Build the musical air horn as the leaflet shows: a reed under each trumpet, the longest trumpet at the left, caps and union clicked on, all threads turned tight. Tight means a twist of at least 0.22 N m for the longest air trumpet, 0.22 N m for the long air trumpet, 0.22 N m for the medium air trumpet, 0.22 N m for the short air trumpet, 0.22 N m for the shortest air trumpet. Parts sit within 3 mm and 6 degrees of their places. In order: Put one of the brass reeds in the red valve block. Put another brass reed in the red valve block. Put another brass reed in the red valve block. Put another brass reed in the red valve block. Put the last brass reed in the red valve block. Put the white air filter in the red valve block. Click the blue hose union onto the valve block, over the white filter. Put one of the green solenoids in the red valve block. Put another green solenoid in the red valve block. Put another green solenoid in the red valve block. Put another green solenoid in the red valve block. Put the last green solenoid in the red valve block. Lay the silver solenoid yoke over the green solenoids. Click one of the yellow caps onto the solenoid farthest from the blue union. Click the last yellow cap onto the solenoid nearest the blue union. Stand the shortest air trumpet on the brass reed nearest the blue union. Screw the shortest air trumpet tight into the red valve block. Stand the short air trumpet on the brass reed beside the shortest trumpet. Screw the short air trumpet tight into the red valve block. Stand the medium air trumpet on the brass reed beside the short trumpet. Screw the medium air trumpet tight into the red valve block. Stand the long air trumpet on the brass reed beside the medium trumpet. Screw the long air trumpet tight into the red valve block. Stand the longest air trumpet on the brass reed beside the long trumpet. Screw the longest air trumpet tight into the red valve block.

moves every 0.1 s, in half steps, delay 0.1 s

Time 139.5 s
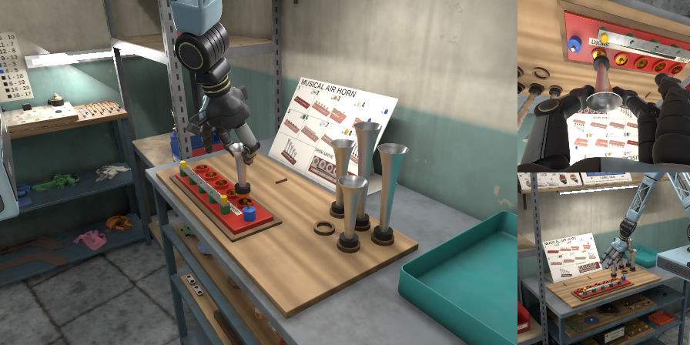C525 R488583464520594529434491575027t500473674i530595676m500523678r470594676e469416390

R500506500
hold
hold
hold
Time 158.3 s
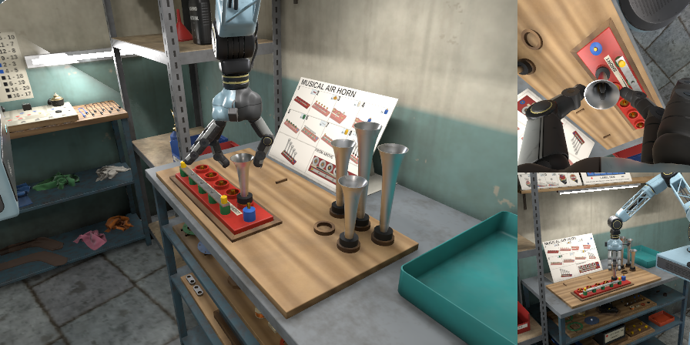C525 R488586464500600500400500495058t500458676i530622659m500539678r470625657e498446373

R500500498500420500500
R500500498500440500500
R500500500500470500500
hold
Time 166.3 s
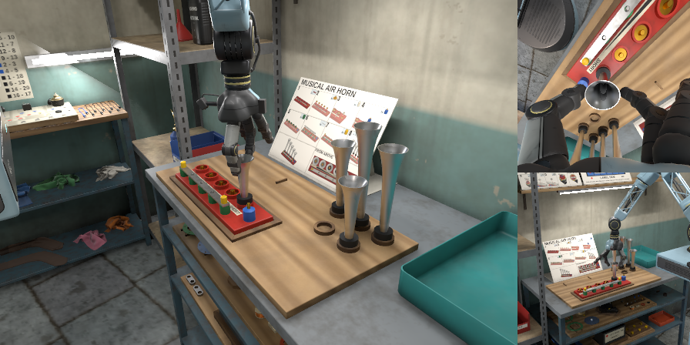C525 R489587464500600500524500597058t500458676i530624657m500539678r470625657e476426395

R498500500502402500500e537526461
R498500500500410502500
R500500498500422502500
R500500500500452500500
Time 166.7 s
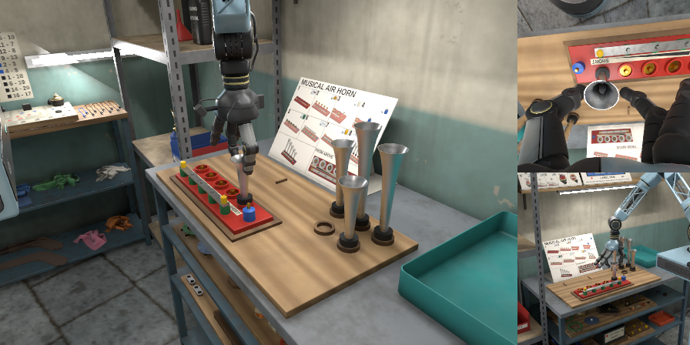C525 R488587464500600500448500585058t500458676i530624657m500539678r470625657e486432386

hold
hold
hold
Rt500501500m500498500
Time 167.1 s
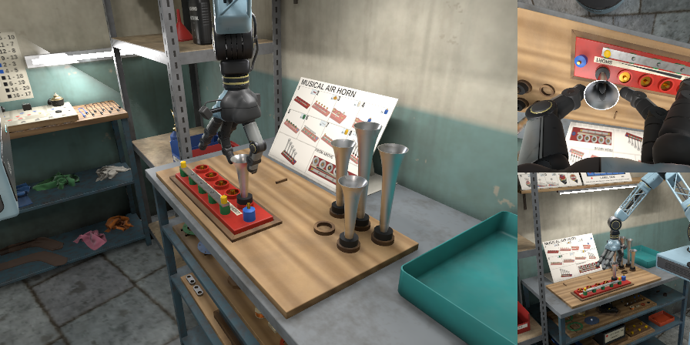C525 R488587464500600500436500577058t500458676i530624657m500539678r470625657e486433386

R500500500500504500500t500505500m500495500
Rm500495500
R500500500500504500500t500505500m500495500
Rt500499500m500494500
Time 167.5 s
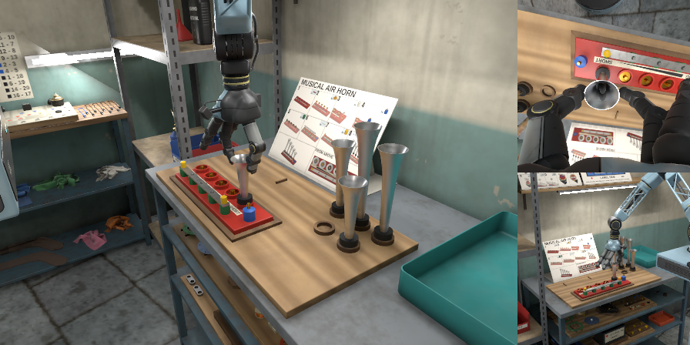C525 R488587464500600500438500578051t500461676i530624657m500535678r470625657e486433386

R498500500500502500500m500494500
Rm500494500
R500500500500506500500m500494500
R502498500500524500500m500494500
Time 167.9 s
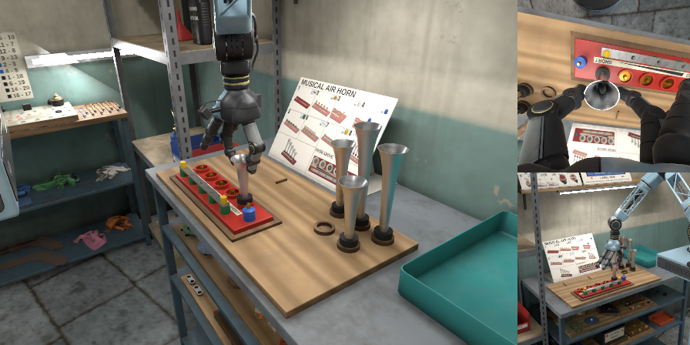C525 R488587464500600500439500579046t500460676i530624657m500528678r470625657e486432386

R502498500500546500500m500498500e487488511
R500500500500570500500t500506499i500498502m500492497r500499501
R502500500500588500500t500511498i500494505m500484494r500495504
R502500500500598498500t500515497i500493506m500478492r500491508e466474535
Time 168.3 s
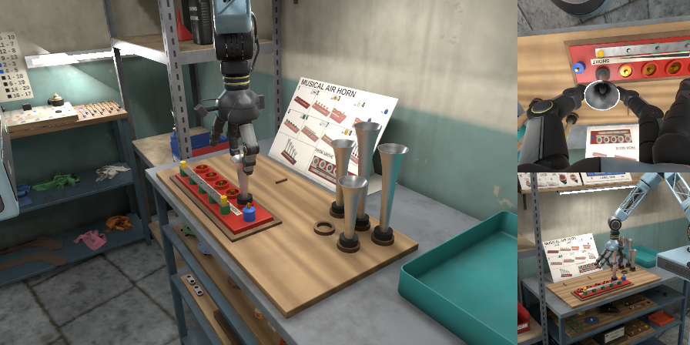C525 R488587464500600500475500597040t500462676i530624658m500525678r470624657e481429391

R504498500500600498500i500492506m500479492
R504498498500600500500t500514497i500492506m500478492r500492506
R502498498500600500500i500492506r500492506
R502498498500602500500i500492505m500477492r500492506
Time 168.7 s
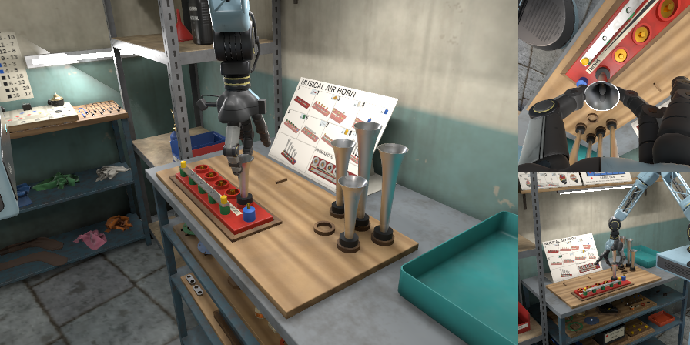C525 R489587464500600500548500588036t500465675i530614666m500524678r470614666e473424399

R502498496498606500500i500492505r500492505
R502498496498606500500i500492505r500496503e460484535
R500498496498606500500t500512497i500492505
R500498496498606500500i500493504r500498501
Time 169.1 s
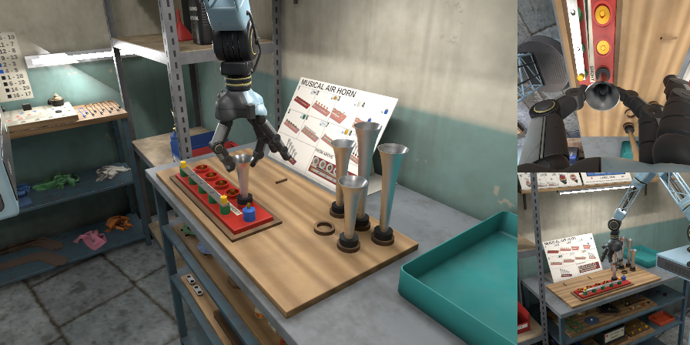C525 R489587464500600500593500538036t500465675i530606671m500524678r470606671e467421405

R500498496498606500500i500496502r500500499
R498498496500606500500e462490533
R496498496500606500500i500498501
R496498496498594500500
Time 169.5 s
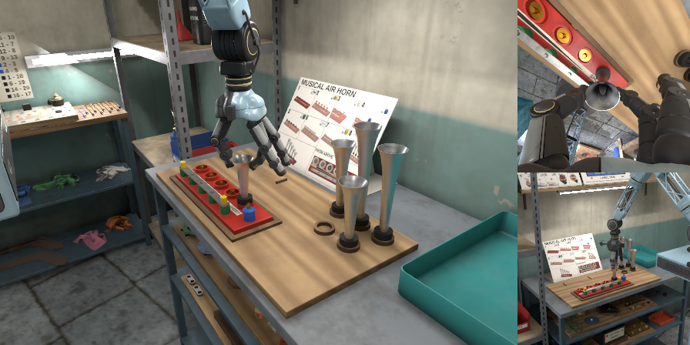C525 R490587464500600501587500451036t500465675i530599675m500524678r470602674e456418415

R496498496498576500500
R496498498500562500500e481496515
R496498498500556500500
R496498498500554500500
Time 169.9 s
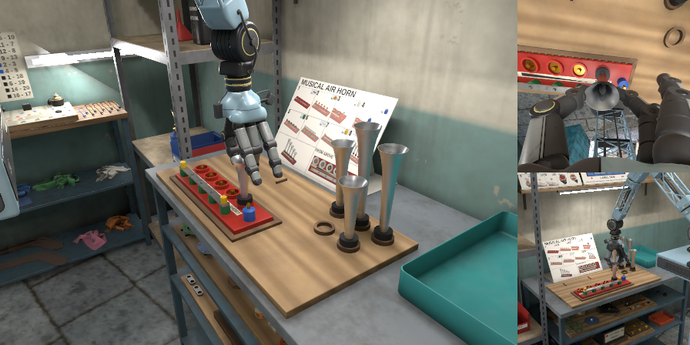C525 R490587463500600500553500415036t500465675i530598675m500524678r470602674e452418419

R496498498500556500500
R496498498500554500500
R496498500500552500500
R496498500500552500500
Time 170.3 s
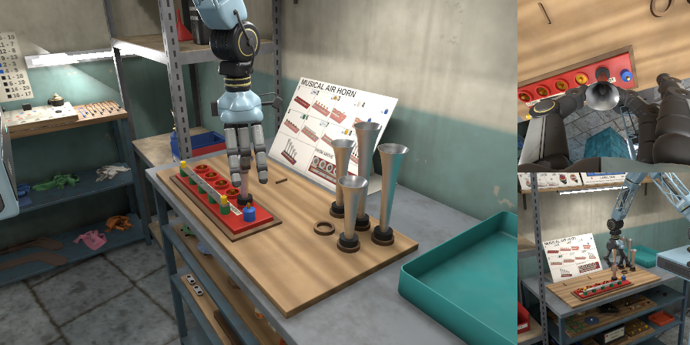C525 R489587463501600500510500400036t500465675i530598675m500524678r470602674e446418424

R496498500500552500500
R496496500500550500500
R498496500502546500500e488498505
R498496500502540502500
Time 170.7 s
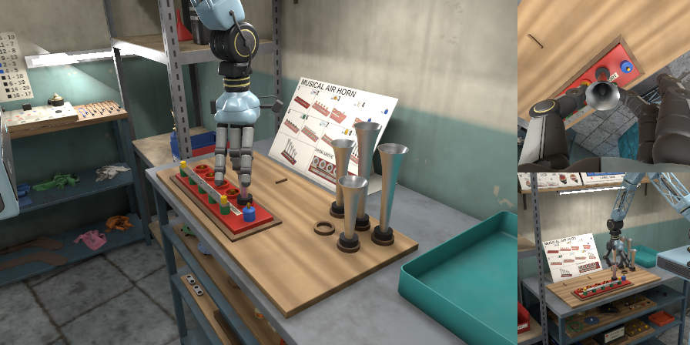C525 R488588463501600499474500403037t500465675i530598675m500525678r470602674e442419428

R502494498500534502500
R506494498500522500500
hold
R510494493
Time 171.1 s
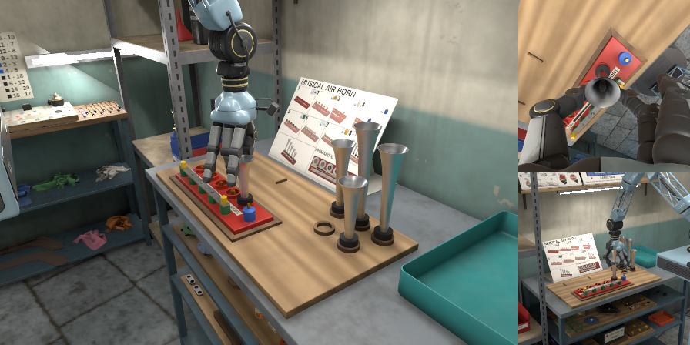C525 R487588464500600499457499410034t500465675i530598675m500523678r470602674e440419429

hold
R510494493502504500500i500499500m500479491r500506497
Rt500505499m500490496r500503498
R508494493t500499500i500501500m500500501r500499500
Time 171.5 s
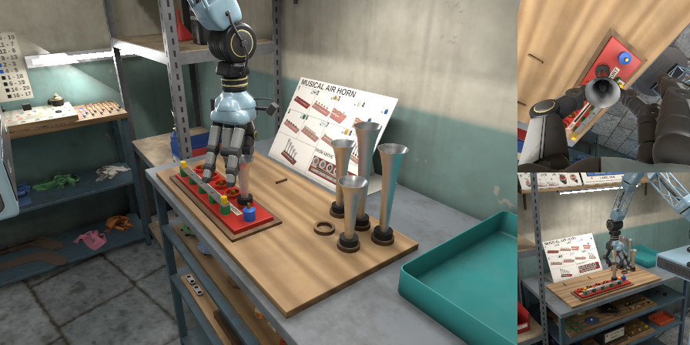C525 R487588464500600500456500410035t500465675i530597676m500523678r470604673e440419429

Ri500501500m500501500r500496502
R508494495r500499501
Rt500501499m500500499
Rt500500499i500503498m500501499r500503499
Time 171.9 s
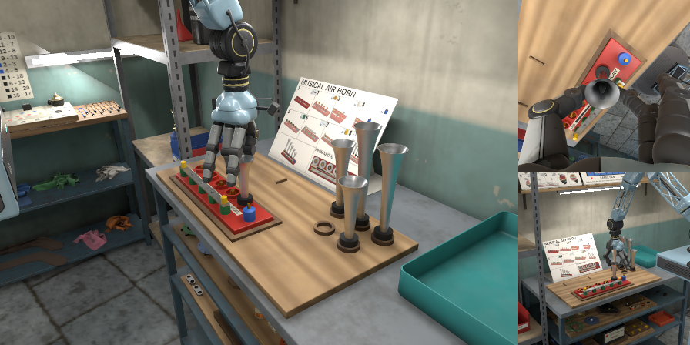C525 R488587463500600500455500411041t500462675i530598676m500526679r470603673e441419429

Rt500496500i500507496m500505499r500505497
Rt500491500i500515491m500513498r500513491
Rt500486500i500516490m500518498r500511493
Rt500486501i500515490m500515500r500513490
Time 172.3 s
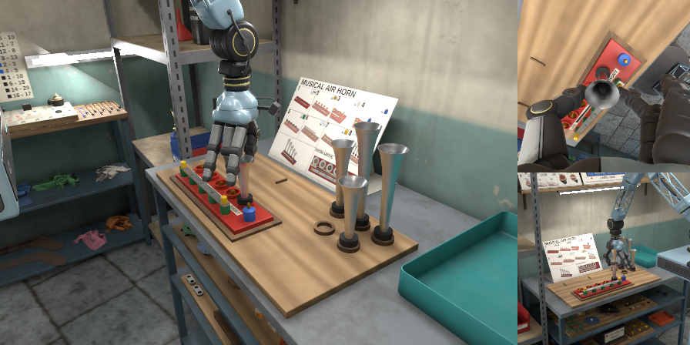C525 R489587463500600500455500411054t500457675i530608670m500534678r470611668e441418428

Rt500491501i500511491r500511491
Rt500496500i500508493r500509492
R500484500t500501500
R500460500r500502498
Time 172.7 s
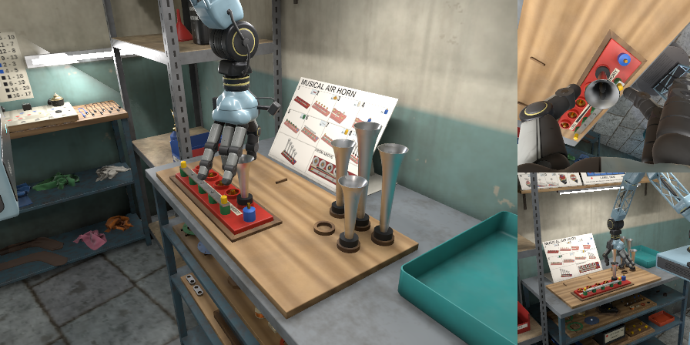C525 R489587463500600500455500411076t500447676i530618662m500546678r470623659e441418428

R506440496500496500500t500503500
R513432489500490500500t500503500i500505496r500503497
R534436477500480500500t500503500r500505496
R557444462500470500500i500504496
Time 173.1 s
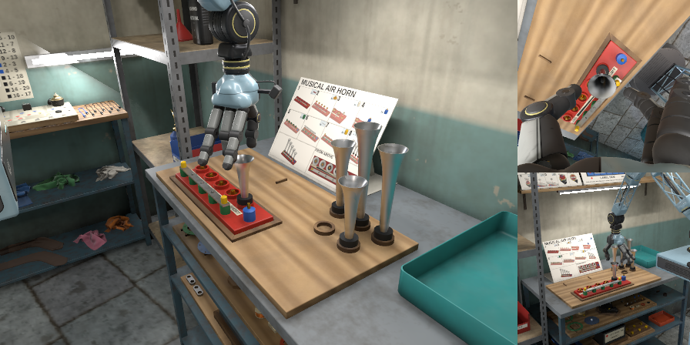C525 R490574462501600500460501409074t500449676i530622659m500546678r470620661e436410421

R576456446498462502500t500502500
R586466440500456502500
R592478437500452500500e560498440
R592486435500448500500e562504441
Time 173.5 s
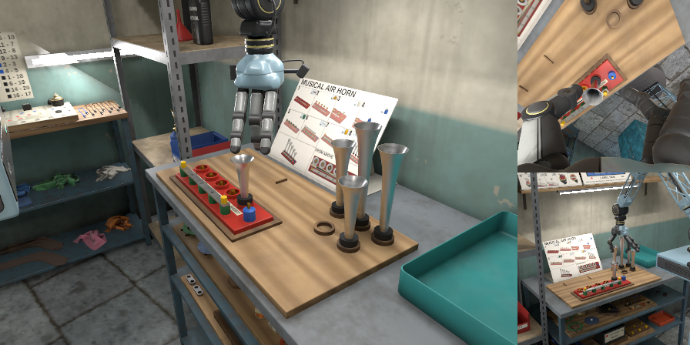C525 R507565450500600500488500401072t500451676i530624657m500546678r470623658e446408409

R593494433500446500500
R592502435500446500500
R592508435500450500500
R591514433502452500500
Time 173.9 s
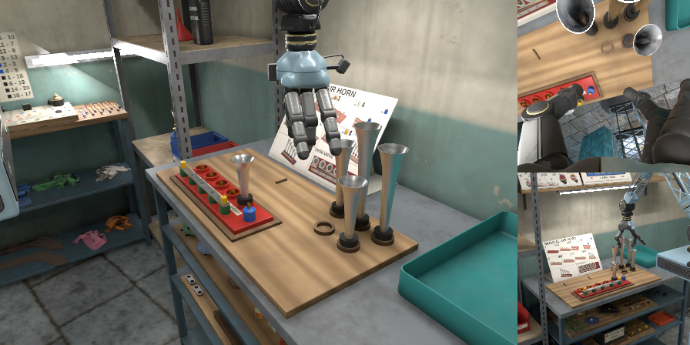C525 R524565438500600500523500403072t500451676i530625657m500546678r470623658e456410400

R586526438502458500500
R576536446500466500500
R553542462500476500500
R531544480500484498500
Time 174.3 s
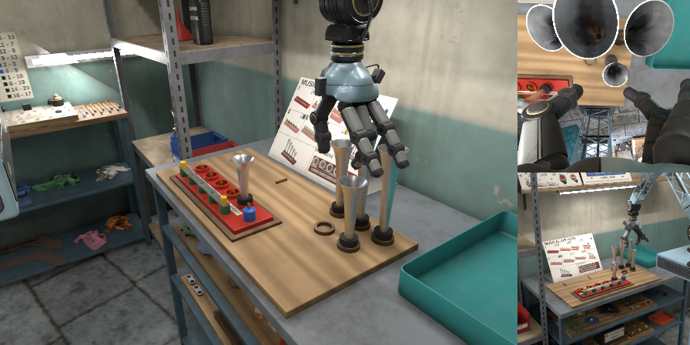C525 R542570425499600500553500415072t500451676i530625657m500546678r470623658e470417392

R511532489500492498500
R504514496
hold
hold
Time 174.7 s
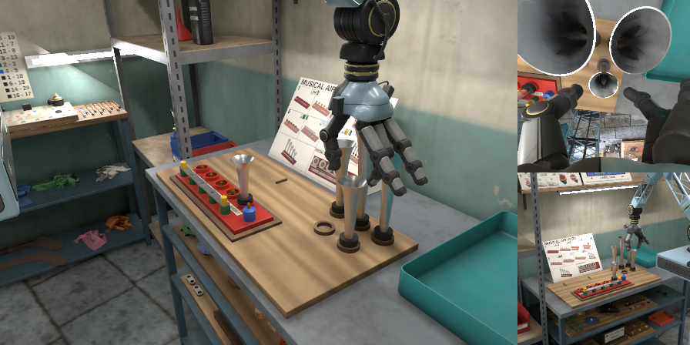C525 R547576422500600500559500419072t500451676i530625657m500546678r470623658e475422390

R500502502
R500512500
R502526500e516514495
R502536500e520520497
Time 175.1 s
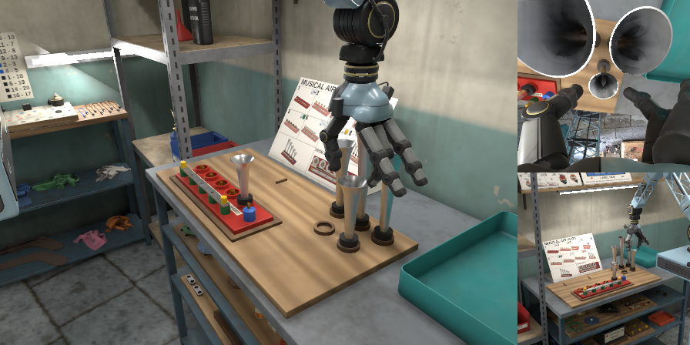C525 R547577422500600500559500419072t500451676i530625657m500546678r470623658e476423391

R502540500e520522503
R500538500e517522507
R500530500e512516505
R500518500e506510504
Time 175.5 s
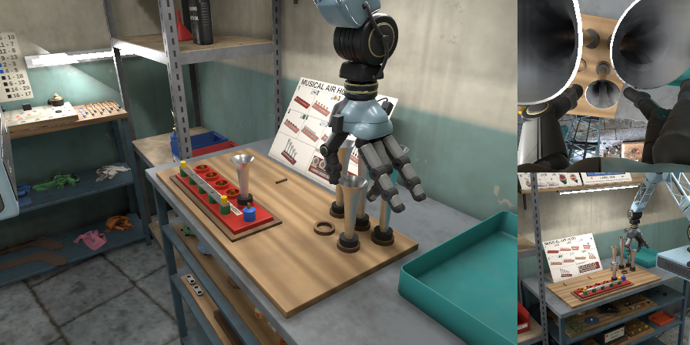C525 R547586422500600500559500419072t500451676i530625657m500546678r470623658e481428391

Re502502502
hold
hold
Rt500502500m500498500r500501499
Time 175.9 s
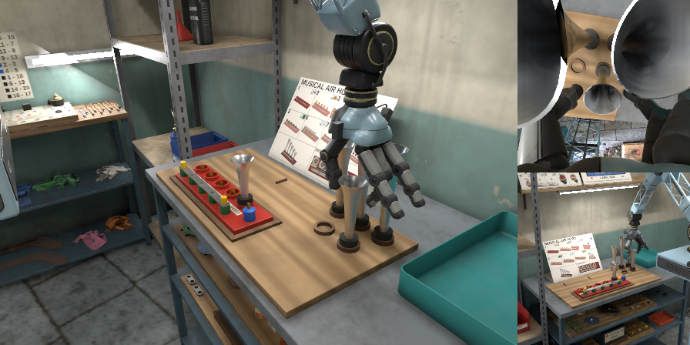C525 R547588422500600500559500419072t500451676i530625657m500546678r470623658e481429392

Rt500505500m500495500
hold
Rt500505500m500495500r500502498
Rt500505500m500495500
Rt500505500m500495500
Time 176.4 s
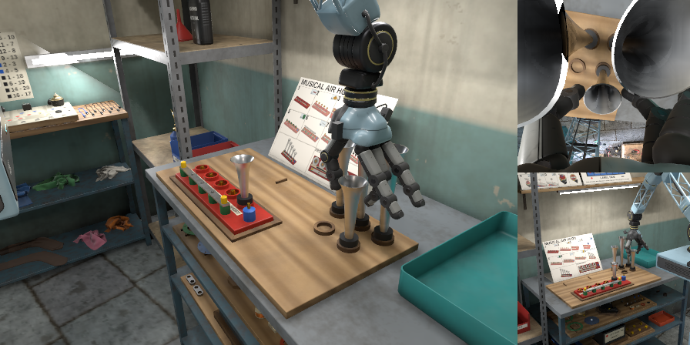C525 R547588422500600500559500419062t500456676i530625657m500541678r470622659e481429392

Rt500505500m500495500
Rt500505500m500495500
Rt500505500m500495500
Rt500505500m500495500
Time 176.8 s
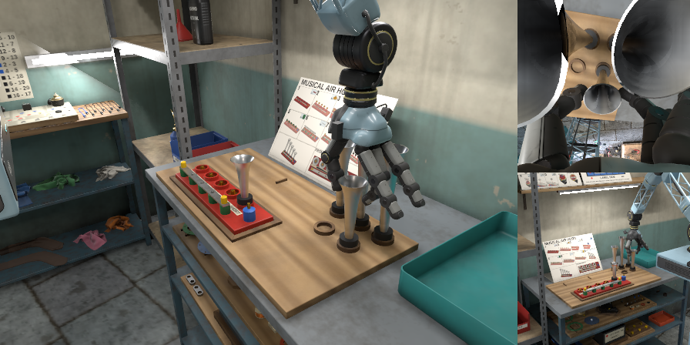C525 R547588422500600500559500419051t500461676i530625657m500535678r470622659e481429392

Rt500505500m500495500
Rt500506500m500495500
Rt500506500m500495500
Rt500506500m500495500
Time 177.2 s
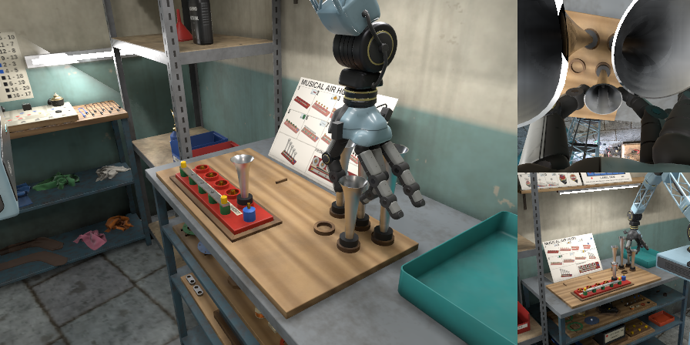C525 R547588422500600500559500419039t500467676i530625657m500529678r470622659e481429392

Rt500502500m500499500
Rt500506498i500498502m500490497r500501499
Rt500511496i500493506m500480493r500498502
R500500500502500500500t500516494i500493506m500473489r500494505
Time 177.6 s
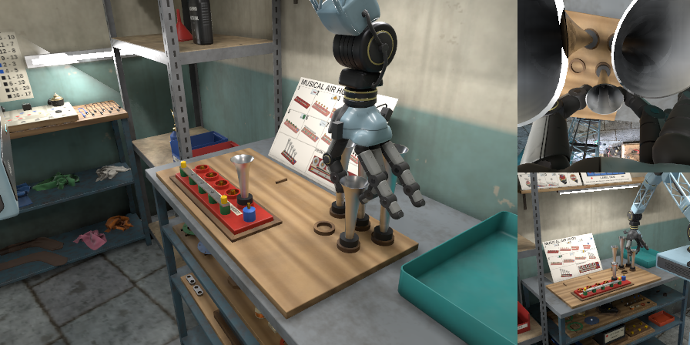C525 R547588422500600500559500419035t500470676i530624657m500528678r470622660e481429392

R500498500i500492506m500474490r500492506
R498486500t500515495i500492506m500473490r500492506
R498472500i500492506r500494504
R496456500t500514496i500492505r500498501
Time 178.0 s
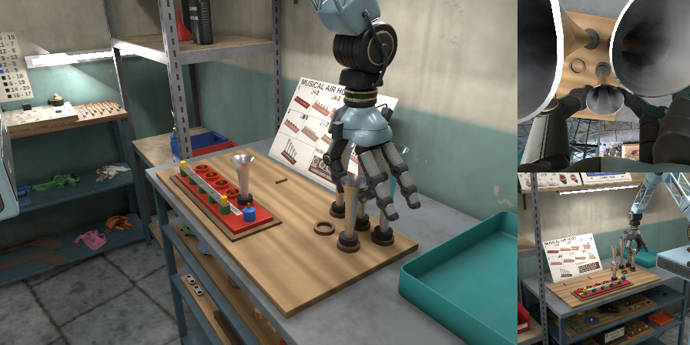C525 R547586422500600500559500419030t500473674i530614665m500526677r470609669e480427391

R490444501500498500500i500492505
R480428505500490500500i500492505r500502498
R463416513500480500500i500492505
R449414522498468500500i500492504
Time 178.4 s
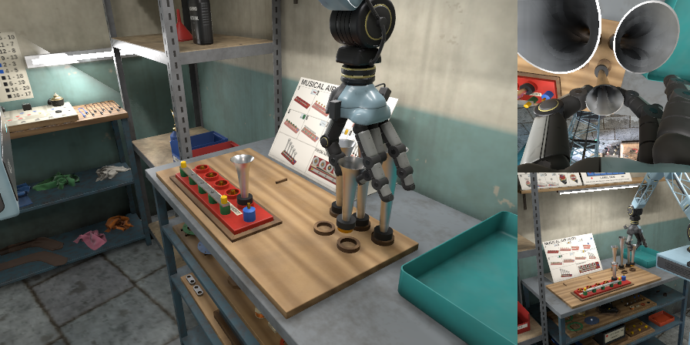C525 R545575422501600500561500421029t500473675i530606671m500525677r470603673e474420389

R440420532498460500500
R435430547498452500500i500495502
R432440557498448500500
R433450567498444500500
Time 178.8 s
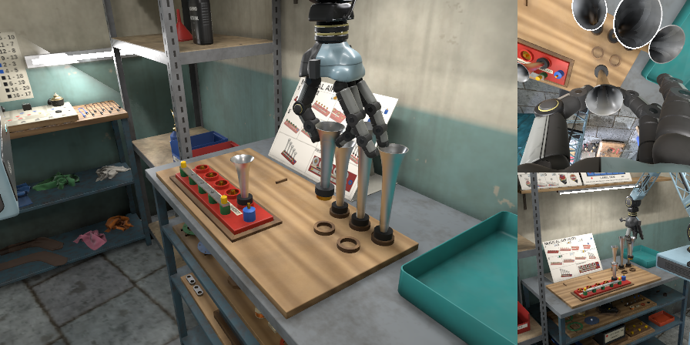C525 R531557431502600500584498445029t500473675i530597675m500525677r470602674e458406387

R435460577500440500500
R440470583500438500500
R442476584500438500500i500498501e487496509
R444482586500438500500e495502512
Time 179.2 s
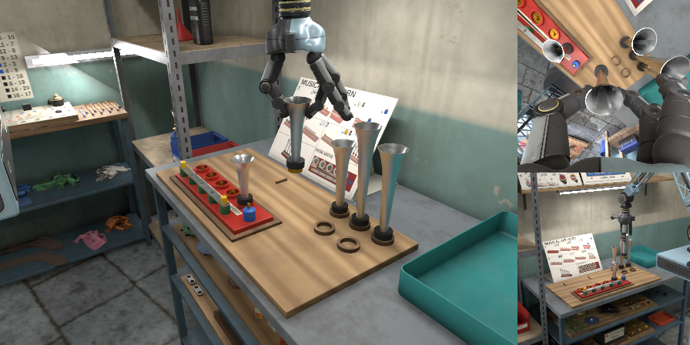C525 R519549445503600500598497481029t500472675i530596676m500525677r470602674e452403388

R448488588500438498500e499506516
R448494590500438498500e502508522
R446498588502438500500
R442502586502438500500
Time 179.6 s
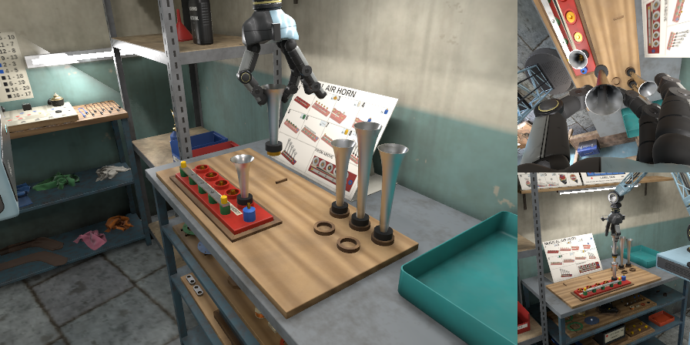C525 R508547464505600501596495527029t500472675i530595676m500525677r470602674e452404391

R437508579502442500500
R434518561502450500500
R437526539502456498500
R439540512502460498500
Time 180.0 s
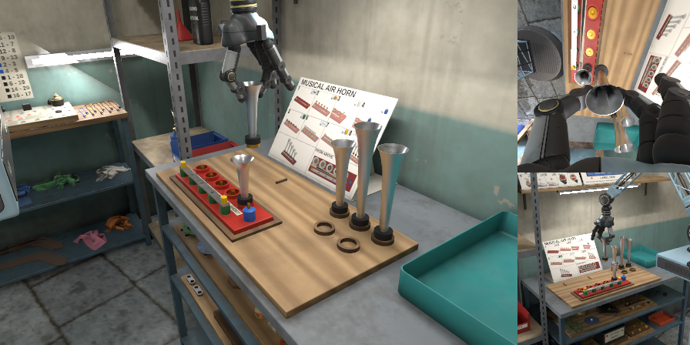C525 R494549480504600503576495565029t500472675i530594676m500525677r470602674e453407397

R441554494502460500500
R455568483502464502500
R470576480502468500500
R483566485502476500500
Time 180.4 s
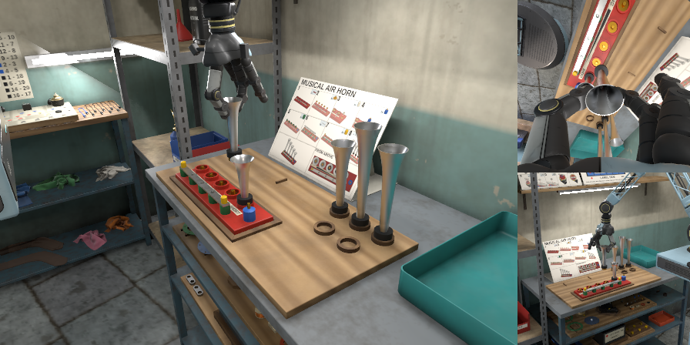C525 R482562480504600506551493586029t500472675i530594676m500525677r470602674e455410401

R491550493502482500500e529526512
R498532498500490500500
R500520498500496500500
R500512500
